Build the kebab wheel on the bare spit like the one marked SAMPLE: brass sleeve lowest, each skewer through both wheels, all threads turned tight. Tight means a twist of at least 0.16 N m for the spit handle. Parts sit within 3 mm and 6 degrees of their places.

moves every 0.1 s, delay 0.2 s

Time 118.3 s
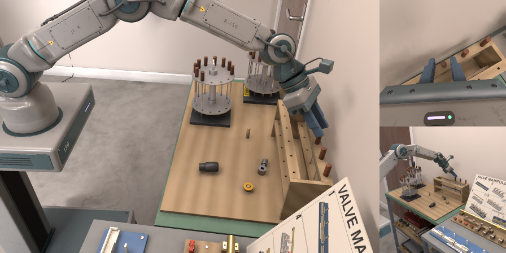C538 R584626404554576465446500416030e470553436

hold
hold
R500499501500500500470
R500500501
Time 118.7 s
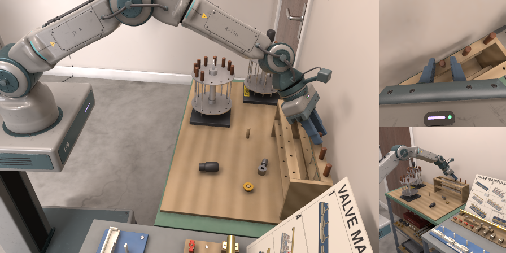C538 R584629403554576465446500416030e470554436

hold
hold
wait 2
R500487500
R500471500
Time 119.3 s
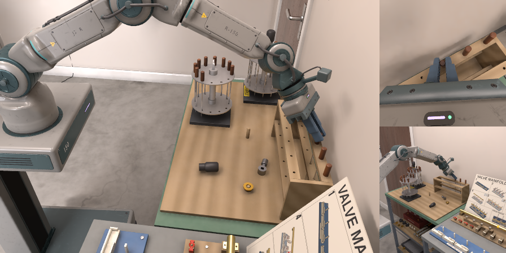C538 R584629404554576465446500416011e470554436

R500456500
R500449499
R500445499
R500445500
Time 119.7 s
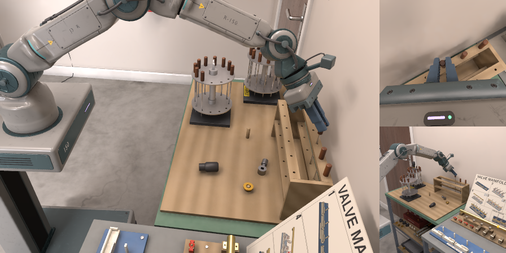C538 R584616404554576465446500416011e467549435

R500445500
R498446503
R487457513e485479503
R475470525e474466510
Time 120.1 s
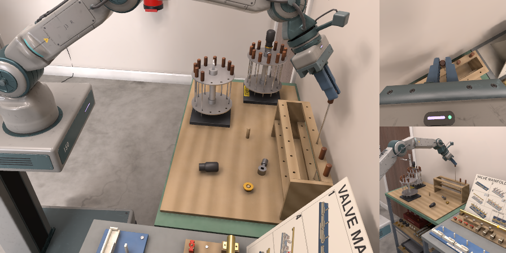C538 R584592404554576464445500416011e464545434

R466484535
R462494539
R462499540
R461499539
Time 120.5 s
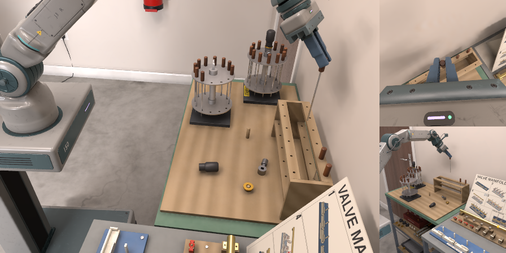C538 R573581415555576464446500416011e451529440

R461499539
R461499539
R461499540
R461499539
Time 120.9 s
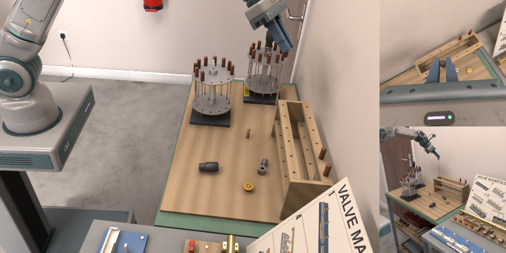C538 R556581432555576465446500416011e436519448

R462498539
R462499539
R462499539
R462499539
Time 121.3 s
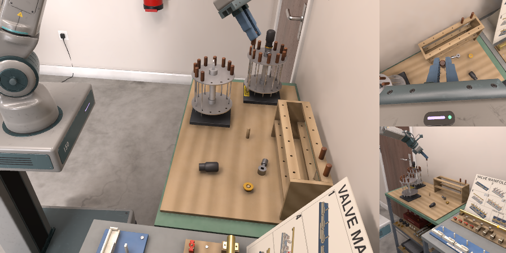C538 R540580449555576465446500416011e423513453

R464502537
R468507533
R479514521
R491518509
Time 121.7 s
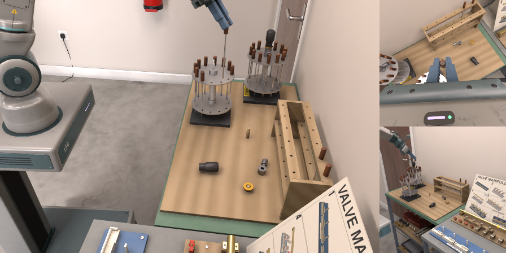C538 R524581466555576465446501416011e414510455

R498514502
hold
hold
hold
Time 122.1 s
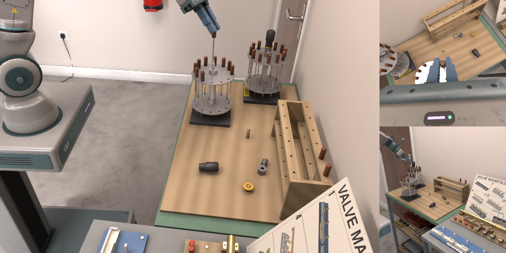C538 R520587470554576465446500416011e414510456

hold
hold
R500504500
R501508501
R501514501
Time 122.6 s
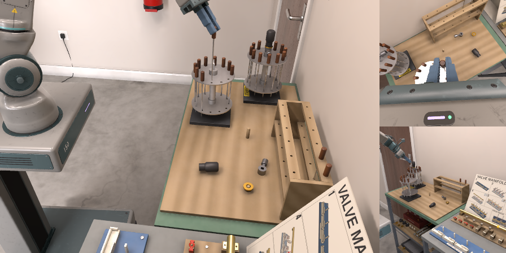C538 R520586470554576465446500416011e414510456

R500520500
R500531499
R500541500
R500545500
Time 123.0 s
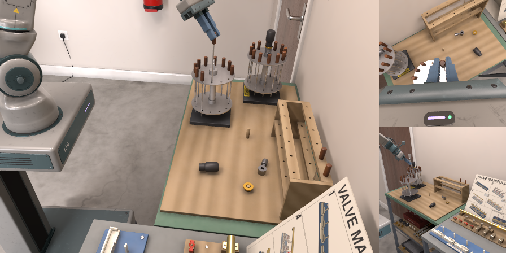C538 R520594470554576465446501416011e417511458

R500544500
R499534500
R499525500
R499519500
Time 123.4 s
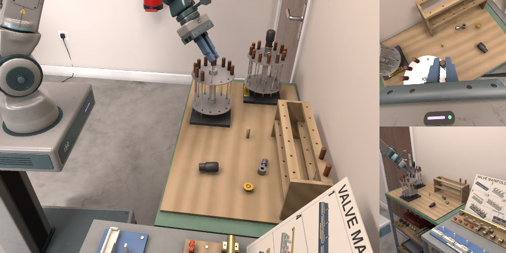C538 R520613470554577465446500416011e424515464

R500518500
R500515500
R500512500
R500507499
